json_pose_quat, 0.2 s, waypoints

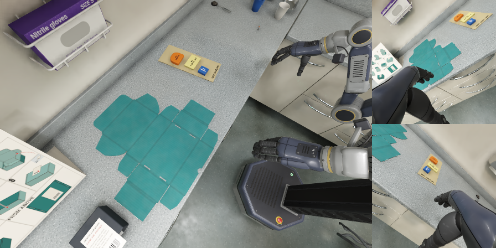R 498 -263 161, 0 0 -100, 100 0 0, 96, tips 15 -12 123, 21 106 124, 4 106 125, -13 107 122, -28 104 102. L 447 159 203, 0 0 -100, -100 0 0, 96, tips 15 12 123, 21 -106 124, 4 -106 125, -13 -107 122, -28 -104 102. Base. Camera 658 415 694, 15 -38 -91, -87 -49 6
{"right": {"position": [0.498, -0.263, 0.161], "rotation": [0.001, -0.707, -0.707, 0.000], "gripper": 0.096, "thumb": [0.015, -0.012, 0.123], "index": [0.021, 0.106, 0.124], "middle": [0.004, 0.106, 0.125], "ring": [-0.013, 0.107, 0.122], "little": [-0.028, 0.104, 0.102]}, "left": {"position": [0.447, 0.159, 0.203], "rotation": [0.000, 0.707, -0.707, -0.001], "gripper": 0.096, "thumb": [0.015, 0.012, 0.123], "index": [0.021, -0.106, 0.124], "middle": [0.004, -0.106, 0.125], "ring": [-0.013, -0.107, 0.122], "little": [-0.028, -0.104, 0.102]}, "base": [0.000, 0.000, 0.000]}

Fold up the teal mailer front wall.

{"right": {"position": [0.499, -0.264, 0.161]}, "base": [0.038, 0.043, -0.013]}
